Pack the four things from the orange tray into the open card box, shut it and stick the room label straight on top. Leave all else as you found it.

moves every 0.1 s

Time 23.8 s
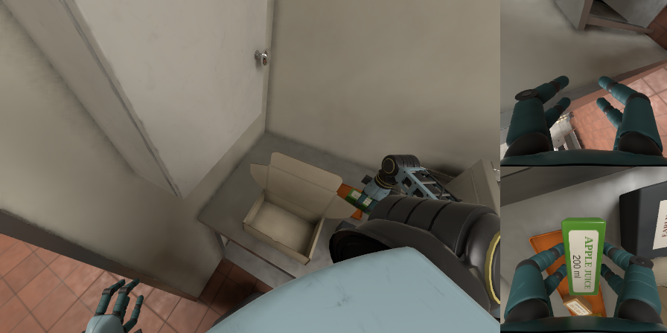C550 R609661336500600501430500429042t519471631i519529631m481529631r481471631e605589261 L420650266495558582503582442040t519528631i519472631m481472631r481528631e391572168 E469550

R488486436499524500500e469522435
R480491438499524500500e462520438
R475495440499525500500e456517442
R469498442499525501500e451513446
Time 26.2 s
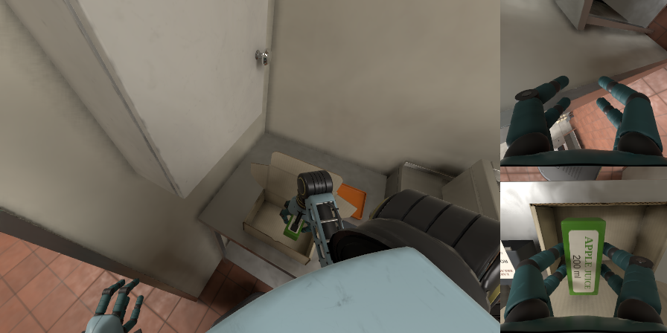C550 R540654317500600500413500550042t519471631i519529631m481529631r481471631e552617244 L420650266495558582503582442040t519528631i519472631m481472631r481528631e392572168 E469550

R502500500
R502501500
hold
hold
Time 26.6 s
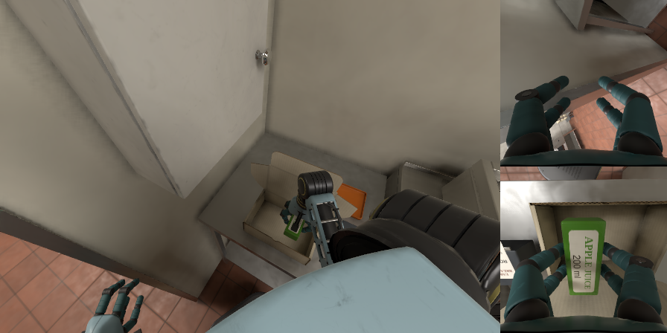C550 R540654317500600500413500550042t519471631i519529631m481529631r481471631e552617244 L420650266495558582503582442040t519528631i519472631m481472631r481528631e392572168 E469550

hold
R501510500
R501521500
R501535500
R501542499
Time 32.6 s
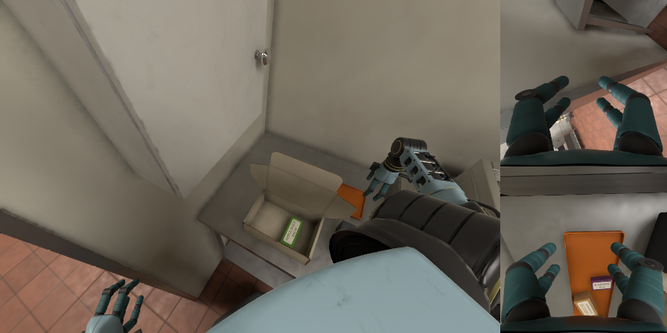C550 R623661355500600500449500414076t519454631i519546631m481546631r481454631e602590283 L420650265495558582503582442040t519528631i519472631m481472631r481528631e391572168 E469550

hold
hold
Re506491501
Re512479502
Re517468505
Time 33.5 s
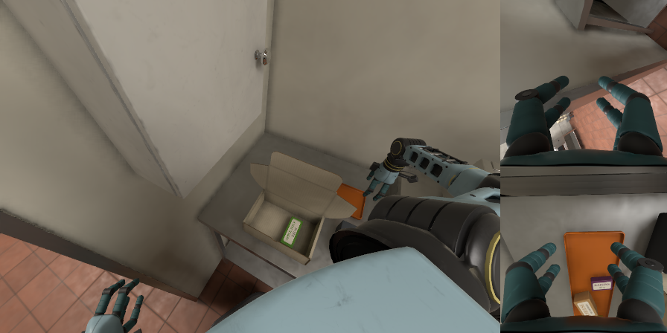C550 R623661355500600500449500414076t519454631i519546631m481546631r481454631e609574287 L420650265495558582503582442040t519528631i519472631m481472631r481528631e391572168 E469550

Re503472514
hold
hold
hold
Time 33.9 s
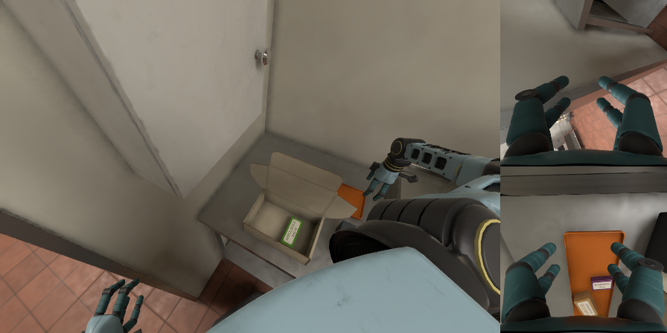C550 R623661355500600500449500414076t519454631i519546631m481546631r481454631e610567290 L420650265495558582503582442040t519528631i519472631m481472631r481528631e391572168 E469550

hold
B500500504
B501502516
B502504534
B502506550
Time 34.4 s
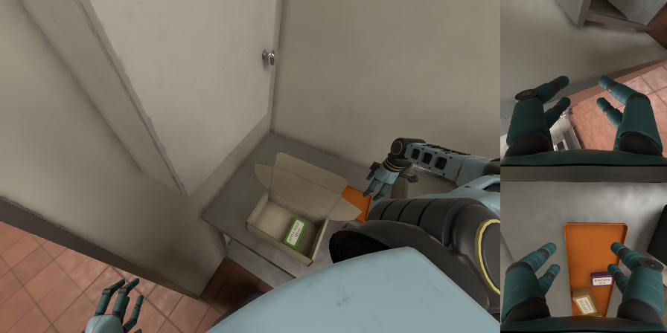C550 R623661355499600500449500414076t519454631i519546631m481546631r481454631e609567290 L420650265495558582503582442040t519528631i519472631m481472631r481528631e390572168 E469550

B502506562
B503507568
B503507568
B503507563
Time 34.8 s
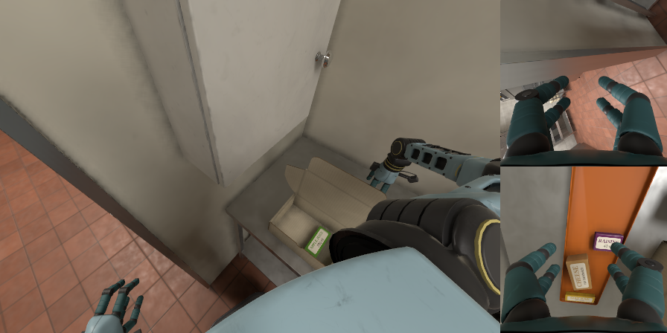C550 R623661355500600500449500414076t519454631i519546631m481546631r481454631e610567290 L420650265495558581503582442040t519528631i519472631m481472631r481528631e391572168 E469550

B502506552
B502504538
B501502520
hold
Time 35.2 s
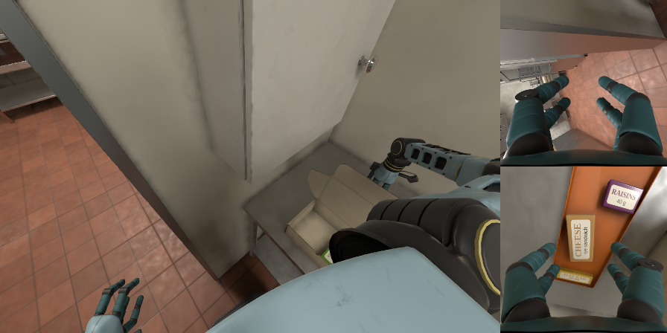C550 R624661355500600500449500414076t519454631i519546631m481546631r481454631e610567291 L420650266496558582503582442040t519528631i519472631m481472631r481528631e392572168 E469550

hold
R501500499
hold
hold
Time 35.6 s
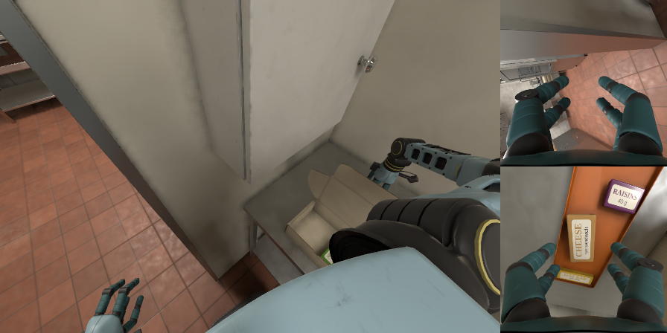C550 R623661355500600500449500414076t519454631i519546631m481546631r481454631e609567290 L420650265495558582503582442040t519528631i519472631m481472631r481528631e391572168 E469550

R500508499e497507502
R500519499e494514505
R501530500e490522509
R502535500
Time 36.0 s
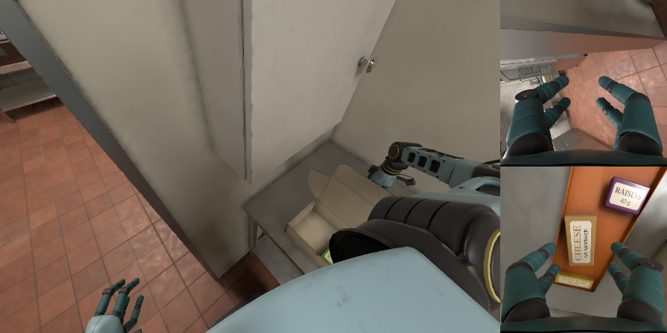C550 R624666355499600500449499414076t519454631i519546631m481546631r481454631e608571292 L420650265495558582503582442040t519528631i519472631m481472631r481528631e391572168 E469550

R502534501
R500529500
R499522500
R499515499
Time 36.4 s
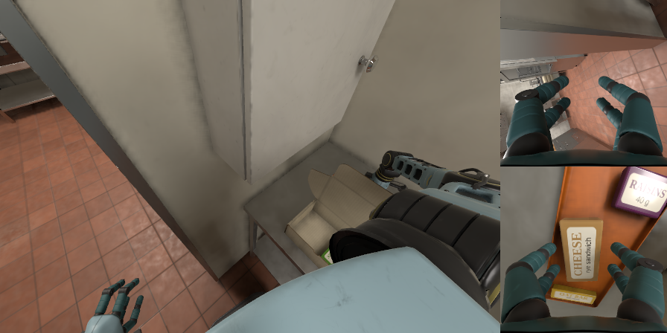C550 R624677355499600499449499414076t519454631i519546631m481546631r481454631e603580295 L420650265495558581503582442040t519528631i519472631m481472631r481528631e391572168 E469550

R500508499
R500503500
hold
Rt500506500i500495500m500495500r500505500
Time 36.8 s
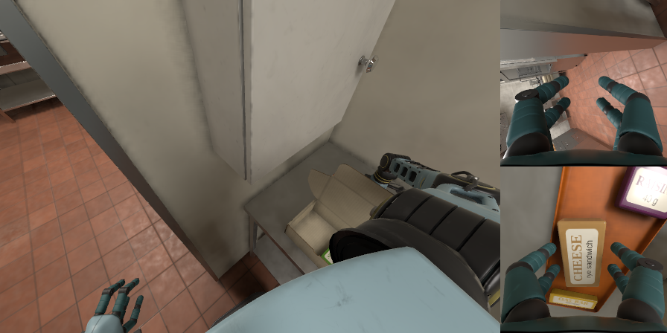C550 R624679355500600500449500414076t519454631i519546631m481546631r481454631e601583295 L420650265495558582503582442040t519528631i519472631m481472631r481528631e391572168 E469550

hold
Ri500495500r500505500
Rt500505500i500495500m500495500r500505500
Rt500505500i500495500m500495500r500505500
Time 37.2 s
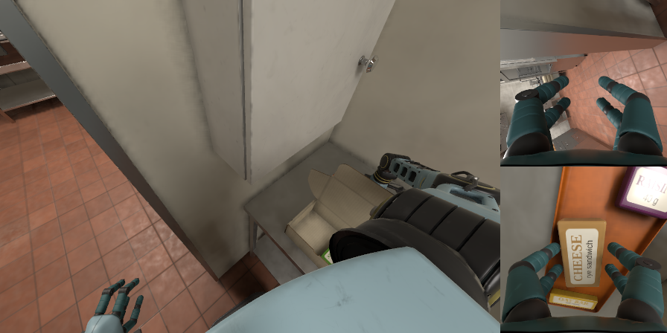C550 R624679355500600500449500414065t519460631i519541631m481541631r481459631e601583295 L420650265495558582503582442040t519528631i519472631m481472631r481528631e391572168 E469550

Rt500505500i500495500m500495500r500505500
Rt500501500i500495500m500495500r500505500
Rt500499500i500495500m500495500r500505500
Ri500495500m500495500r500505500
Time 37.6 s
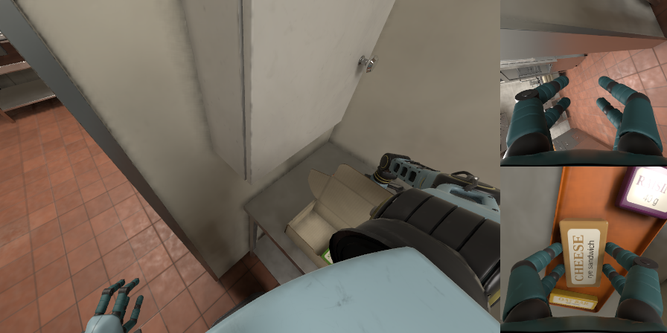C550 R624679355500600500449500414057t519463631i519536631m481536631r481464631e601583295 L420650265495558582503582442040t519528631i519472631m481472631r481528631e391572168 E469550

Rt500501500i500499500m500499500r500502500
Rt500507500i500491499m500491499r500509499
Rt500512498i500484497m500483497r500517497
Rt500514497i500479495m500479495r500522495
Rt500513498i500479496
Rr500521496
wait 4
R500498499
hold
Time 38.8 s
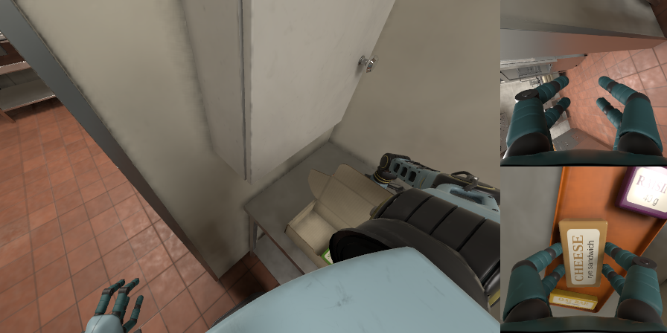C550 R624679355500600500449500414052t519466631i519534631m481534631r481465631e601583295 L420650265495558582503582442040t519528631i519472631m481472631r481528631e391572168 E469550

hold
hold
R500482498
R501465498
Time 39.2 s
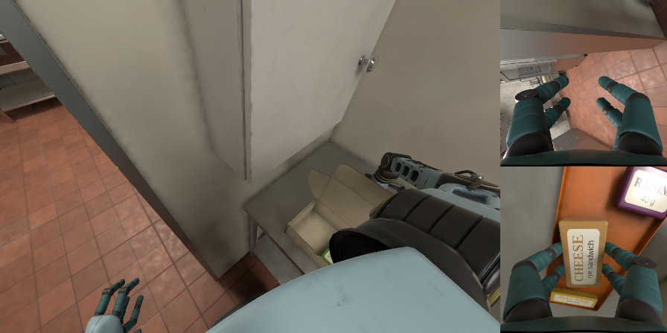C550 R624677355500600500449500414052t519466631i519534631m481534631r481465631e602581295 L420650265495558581503582442040t519528631i519472631m481472631r481528631e391572168 E469550

R499449499
R496446500e519464486
R496459500
hold
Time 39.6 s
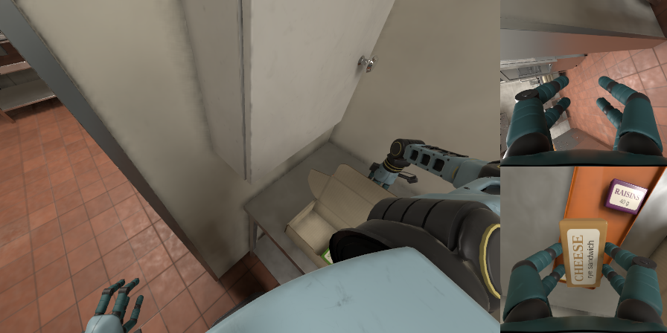C550 R624661355500600500449500414052t519466631i519534631m481534631r481465631e609569290 L420650266495558582503582442040t519528631i519472631m481472631r481528631e391572168 E469550

hold
hold
hold
B500500499
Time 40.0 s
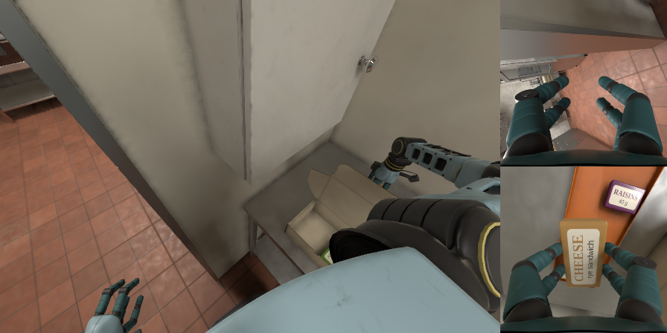C550 R624660355500600500449500414052t519466631i519534631m481534631r481465631e609569289 L420650265495558581503582442040t519528631i519472631m481472631r481528631e391572168 E469550

B499499491
B497499476
B496498458
B494497444
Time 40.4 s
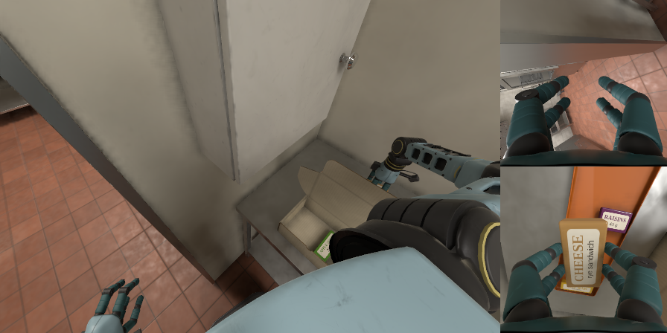C550 R624660355500600500449500414052t519466631i519534631m481534631r481465631e608568292 L420650265496558582503582442040t519528631i519472631m481472631r481528631e393572166 E469550

B493496434
B492496430
B493496431
R499498499 B493497437
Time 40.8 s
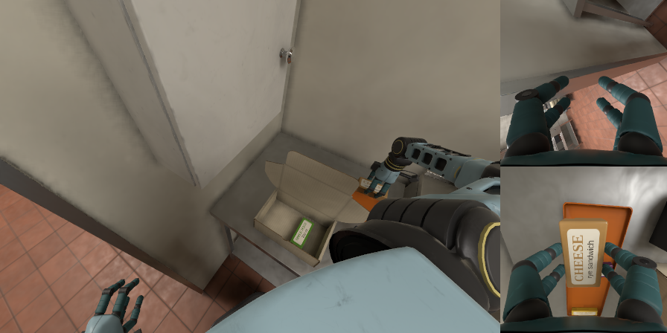C550 R624661355499600500449500414052t519466631i519534631m481534631r481465631e607569292 L420650265495558582503582442040t519528631i519472631m481472631r481528631e392572166 E469550

B495498448
B496498463
B498499481
hold
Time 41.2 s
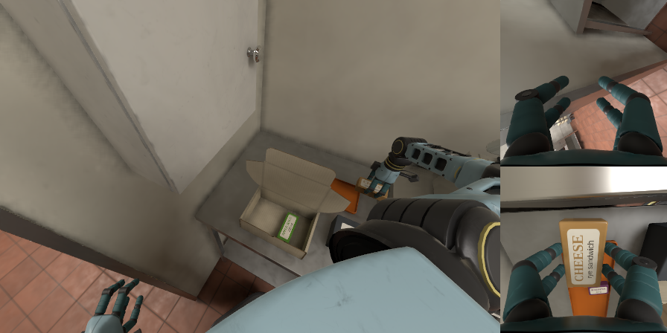C550 R624660355499600500449500414052t519466631i519534631m481534631r481465631e609569290 L420650265495558582503582442040t519528631i519472631m481472631r481528631e391572168 E469550

hold
hold
hold
hold
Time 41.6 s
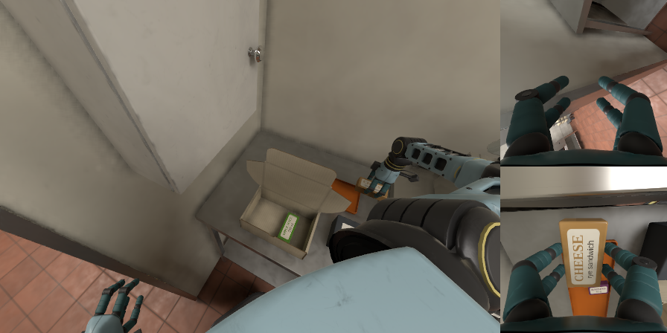C550 R624660355500600500449500414052t519466631i519534631m481534631r481465631e609569290 L420650265495558581503582442040t519528631i519472631m481472631r481528631e391572168 E469550

R491498487500504500500e505506482
R481496474500509500500e508513463
R471493459500515500500e508521443
R467491450500518500500e502527434
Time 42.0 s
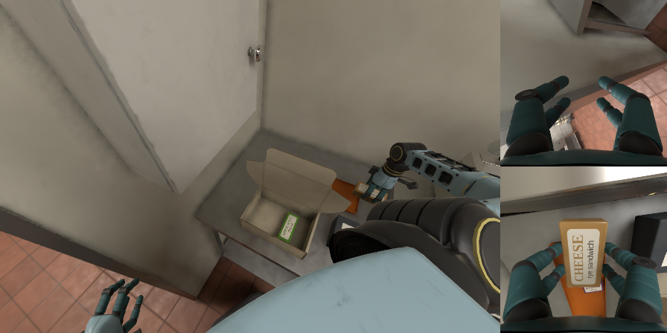C550 R617659346500600500440500420052t519466631i519534631m481534631r481465631e611572279 L420649265495558581503582442040t519528631i519472631m481472631r481528631e391572168 E469550

R464491444500519500500e493533430
R464493443500520500500e483537430
R464495442500520500500e473539432
R465498442499521501500e462540434
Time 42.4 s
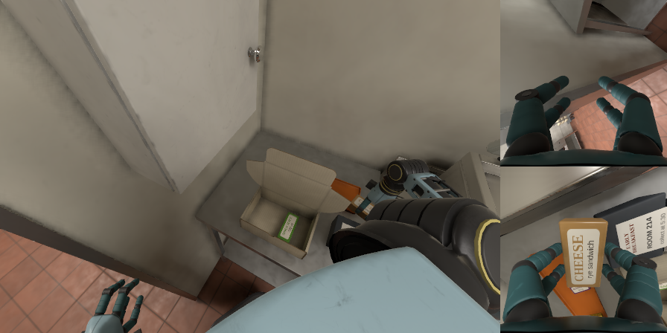C550 R605657327501600501423501436052t519466631i519534631m481534631r481465631e607584255 L420650266495558582503582442040t519528631i519472631m481472631r481528631e391572168 E469550

R465499441499521501500e452539436
R465500442499521501500e442537440
R461500447499522501500e440529447
R456500455499522501500e446518457
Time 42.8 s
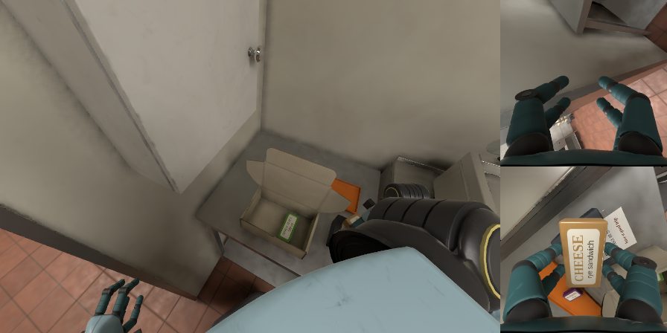C550 R593657308500600501409501458052t519466631i519534631m481534631r481465631e589596234 L420650266495558582503582442040t519528631i519472631m481472631r481528631e391572169 E469550

R450499471499523501500e456513472
R445499487499523501500e464514487
R441499505499523501500e473521505
R439498518499522501500e481526520
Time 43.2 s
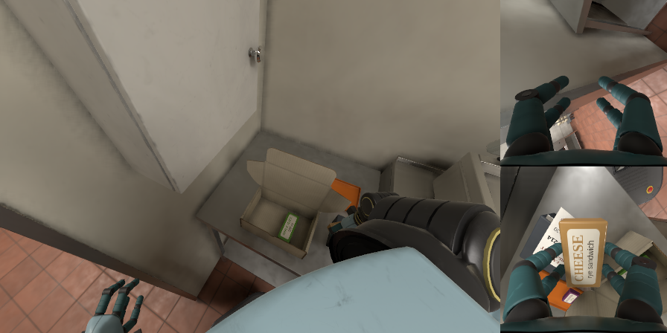C550 R575656305501600501401501484052t519466631i519534631m481534631r481465631e575601227 L420650266495558582503582442040t519528631i519472631m481472631r481528631e392572169 E469550

R438498526499520501500e482530530
R439497529499520501500e477531535
R439497529500520501500e470531538
R439497529500520501500e465528538
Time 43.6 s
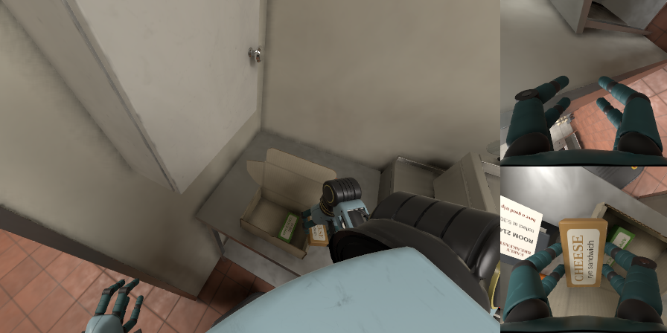C550 R554656314500600500400500509052t519466631i519534631m481534631r481465631e568611238 L420650266495558582503582442040t519528631i519472631m481472631r481528631e392572168 E469550

R439497529500520500500e462525539
R440496530500520500500e459520539
R440496530500520500500e456515538
R442496529501519501500e455510535
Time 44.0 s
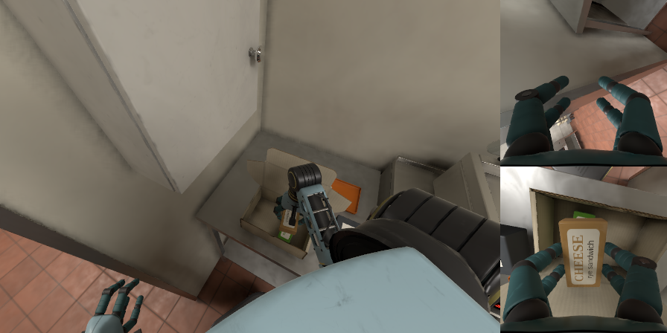C550 R533655324501600499406501533052t519466631i519534631m481534631r481465631e554619252 L420650266495558582503582442040t519528631i519472631m481472631r481528631e392572168 E469550

R447496525501517501500
R456497520501514501500
R473497513501509501500
R488498506
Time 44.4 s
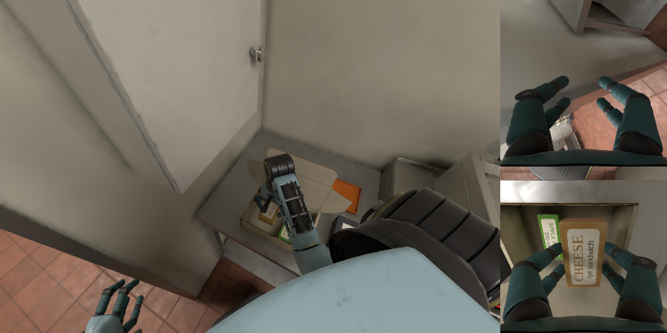C550 R519654331501600500412501547052t519466631i519534631m481534631r481465631e542621261 L420650265495558582504582442040t519528631i519472631m481472631r481528631e392572168 E469550

R498499501
hold
hold
hold
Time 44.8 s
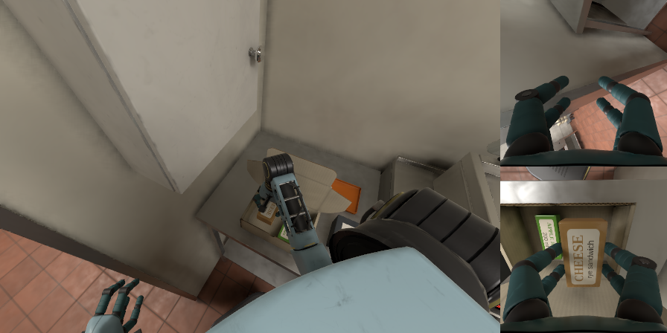C550 R518654331500600500412500547052t519466631i519534631m481534631r481465631e541620262 L420650266495558582503582442040t519528631i519472631m481472631r481528631e392572168 E469550

hold
R502500500
R503501500
hold
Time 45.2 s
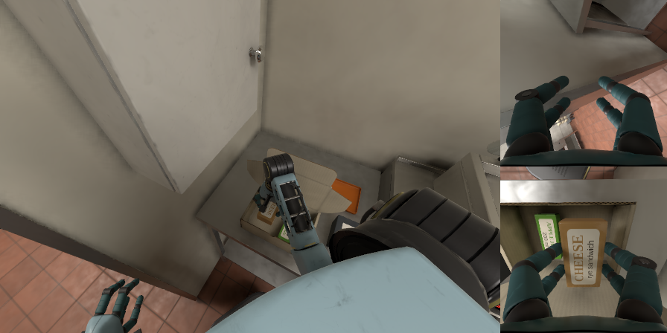C550 R519654331500600500412500547052t519466631i519534631m481534631r481465631e542621262 L420650266496558582503582442040t519528631i519472631m481472631r481528631e392572168 E469550

R502500499
hold
hold
R501510499
R501521499
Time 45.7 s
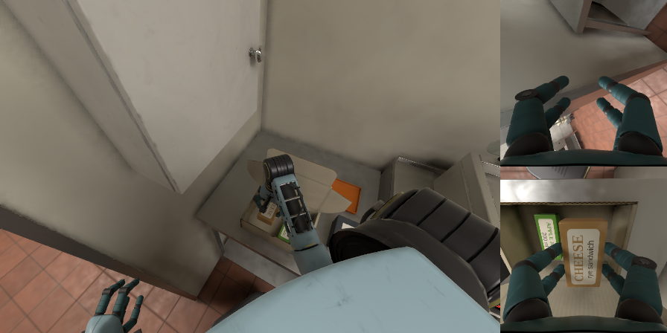C550 R519656331500600500412500547052t519466631i519534631m481534631r481465631e542620261 L420650266496558582503582442040t519528631i519472631m481472631r481528631e392572168 E469550

R501533499
R502540499
R502544499
R502543499
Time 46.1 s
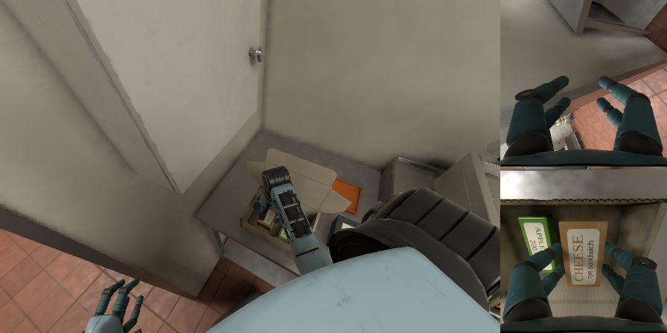C550 R519670331500600500412500547052t519466631i519534631m481534631r481465631e543620259 L420650266496558582503582442040t519528631i519472631m481472631r481528631e392572168 E469550

R501534499
R501524500
R501515500
R501510500t500509498i500484497m500485497r500516497
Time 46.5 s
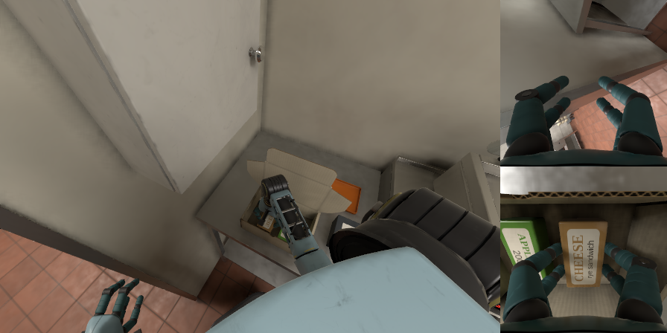C550 R519679331500600500412500547052t519466631i519534631m481534631r481465631e544620259 L420650266496558582503582442040t519528631i519472631m481472631r481528631e392572168 E469550

Rt500503500i500495500m500495500r500505500
R501502499t500499500i500501500m500501500r500499500
Rt500497500i500503500m500503500r500497500
Rt500495500i500505500m500505500r500495500
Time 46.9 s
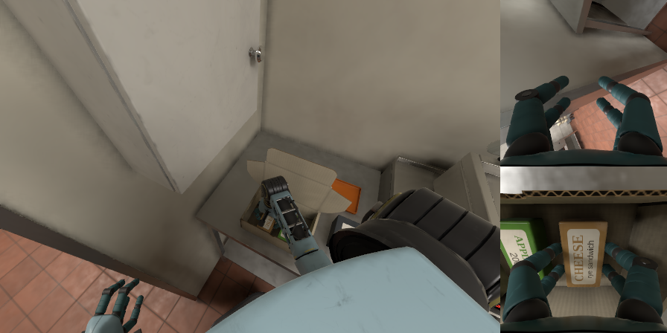C550 R519680331500600500412500547057t519463631i519537631m481536631r481463631e544620259 L420650266495558582503582442040t519528631i519472631m481472631r481528631e392572168 E469550

Rt500494500i500507500m500507500r500494500
Ri500505500m500505500r500496500
Rt500498500
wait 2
R501485500
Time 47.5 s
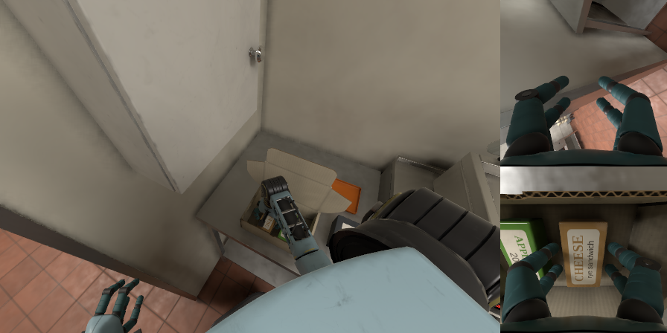C550 R519680331500600500412500547067t519458631i519542631m481542631r481459631e544620259 L420650266496558582503582442040t519528631i519472631m481472631r481528631e392572168 E469550

R501469500
R501451500e494500501
R503442498t500495500i500506500m500506500r500494500
R514446493499496500500t500491500i500509500m500509500r500490500
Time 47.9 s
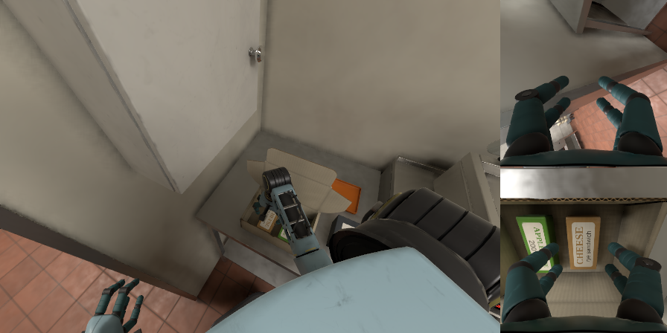C550 R519666331500600501412499547069t519457631i519543631m481542631r481458631e543620259 L420650266495558582503582442040t519528631i519472631m481472631r481528631e392572168 E469550

R528457486499492500500r500491500
R544476478499487500500
R555490473499483500500m500503500
R561499470499481499500
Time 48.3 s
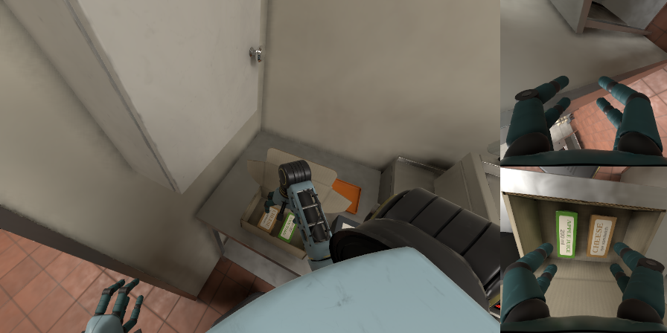C550 R531655325499600501407499536085t519450631i519550631m481550631r481449631e551620254 L420650265496558582503582442040t519528631i519472631m481472631r481528631e392572168 E469550

R563502470499480499500
R563503470499480499500e540480462
R562503470500481500500
R562502471500481500500
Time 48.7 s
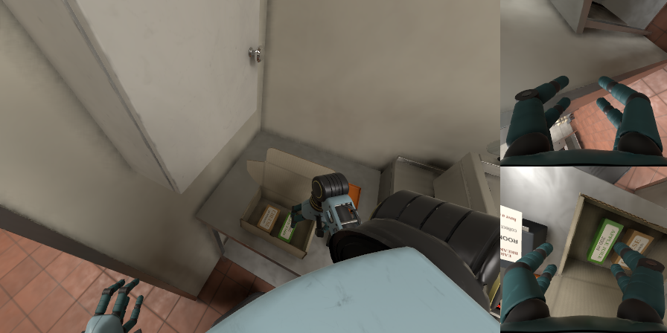C550 R552656315499600500401499512085t519449631i519550631m481551631r481449631e565613241 L420650266496558582503582442040t519528631i519472631m481472631r481528631e392572168 E469550

R563502471500480499500
R563502473500480499500
R563503477500479499500e526469475
R561502492500479499500
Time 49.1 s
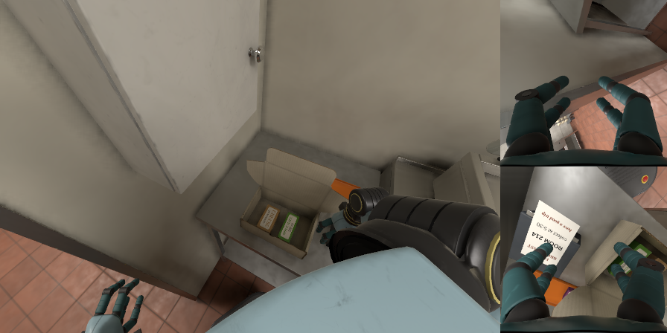C550 R574657306499600500401499488085t519449631i519550631m481551631r481449631e576602229 L420650266496558582503582443040t519528631i519472631m481472631r481528631e392572169 E469550

R557502508500478499500
R553501523500477499500
R549502533500477499500
R540502544500477499500e532499544
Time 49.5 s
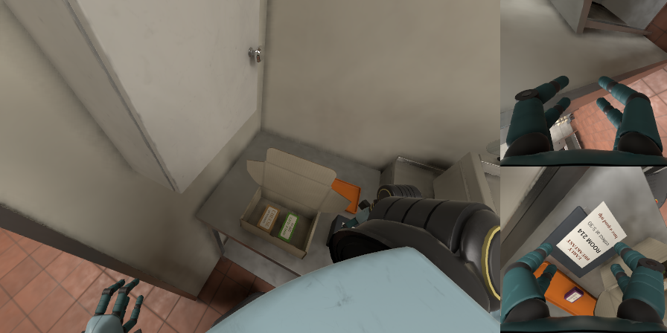C550 R593657311500600500408500462085t519449631i519550631m481551631r481449631e588598235 L420650266496558582503582442040t519528631i519472631m481472631r481528631e391572169 E469550

R531502554500478499500e528502553
R521502562501478499500
R513502565501478499500
R499504565501478499500
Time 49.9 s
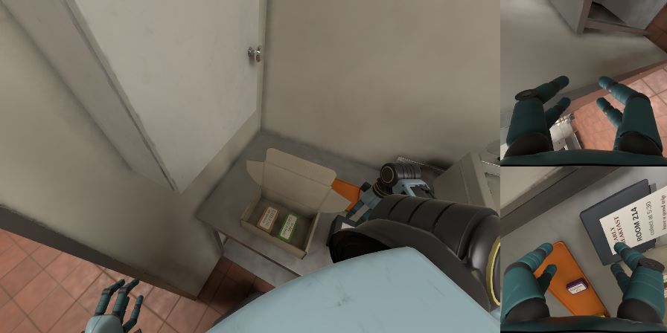C550 R601658330499600500421499438085t519449631i519550631m481551631r481449631e597598254 L420650266495558582503582442040t519528631i519472631m481472631r481528631e391572168 E469550

R485506563501479499500
R474508561501479500500
R468509560501480500500
R465509558501480500500e485500560
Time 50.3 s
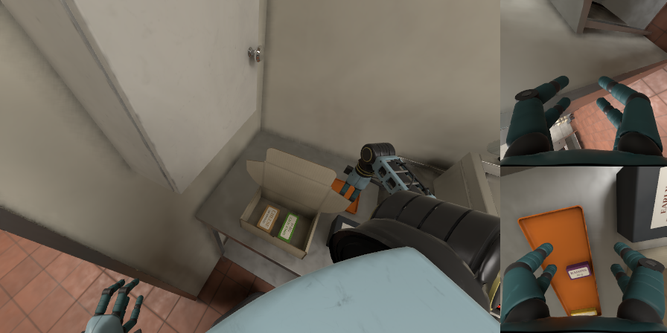C550 R595661352499600499439499420085t519449631i519550631m481551631r481449631e598597276 L420650265495558582503582442040t519528631i519472631m481472631r481528631e391572168 E469550

R464509556501481499500e479500557
R467508549501483499500e476501550
R472506541501486499500
R481503526502491500500
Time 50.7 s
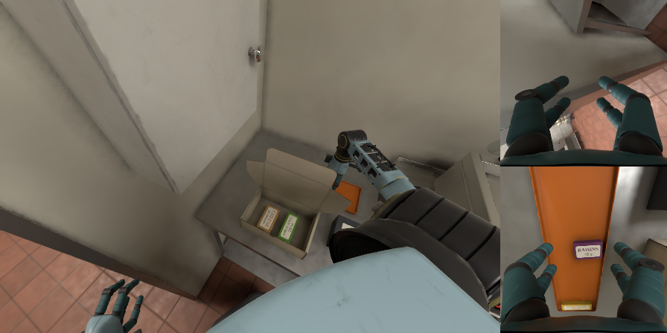C550 R585664369500600499457499410085t519449631i519550631m481551631r481449631e591596294 L420650265495558581503582442040t519528631i519472631m481472631r481528631e391572168 E469550

hold
hold
hold
hold
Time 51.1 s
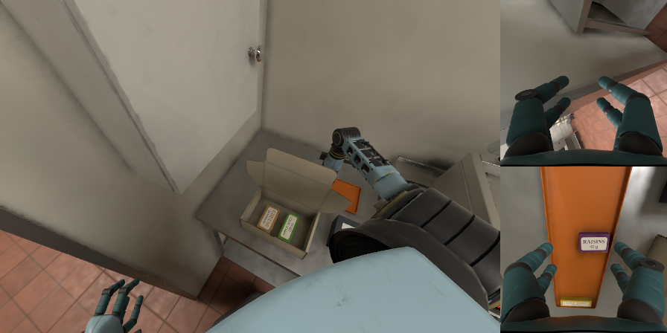C550 R582664373500600500461500408085t519449631i519550631m481551631r481449631e589596297 L420650265495558582503582442040t519528631i519472631m481472631r481528631e391572168 E469550

hold
hold
R499500499
R498500498
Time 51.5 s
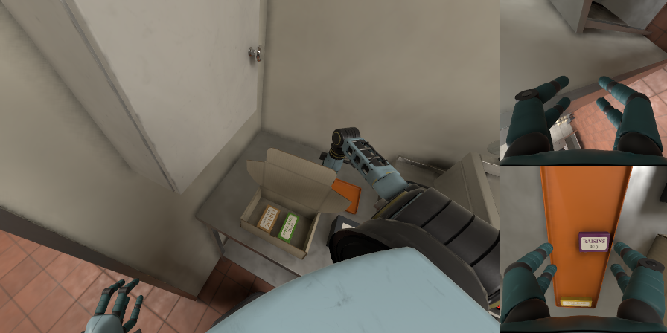C550 R582665372500600500461500408085t519449631i519550631m481551631r481449631e589597297 L420650265495558581503582442040t519528631i519472631m481472631r481528631e391572168 E469550

hold
hold
R500499499
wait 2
R498508493500501500500
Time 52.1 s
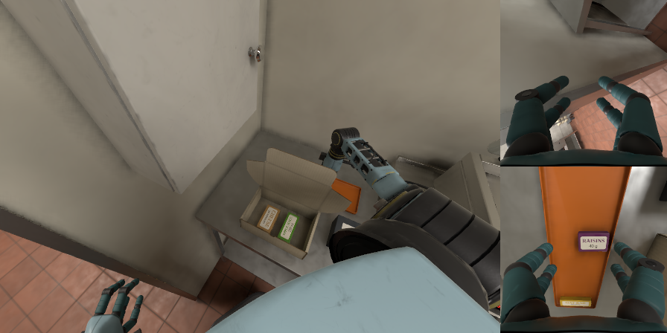C550 R581665372500600500461500408085t519449631i519550631m481551631r481449631e589597297 L420650265495558582503582442040t519528631i519472631m481472631r481528631e391572168 E469550

R496518487500503500500
R495529486
R497532490
R498530495
